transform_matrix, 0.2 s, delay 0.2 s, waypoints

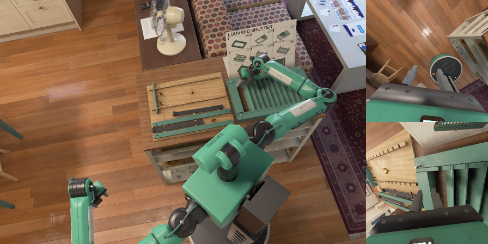R 385 -563 88, 29 40 -87, -54 -68 -50, 24. L 424 419 269, 0 0 -100, -1 -100 0, 52. Base. Camera -121 289 1504, 37 -28 -88, -73 -67 -10
right matrix: 0.792 -0.536 0.291 0.385 -0.610 -0.683 0.401 -0.563 -0.016 -0.495 -0.868 0.088; gripper: 0.024
left matrix: 1.000 -0.010 -0.002 0.424 -0.010 -1.000 0.000 0.419 -0.002 0.000 -1.000 0.269; gripper: 0.052
base: 0.000 0.000 0.000

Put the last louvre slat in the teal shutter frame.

right matrix: 0.792 -0.567 0.227 0.470 -0.611 -0.726 0.317 -0.489 -0.015 -0.389 -0.921 0.091
left matrix: 1.000 -0.011 -0.003 0.424 -0.011 -1.000 -0.007 0.420 -0.003 0.007 -1.000 0.269
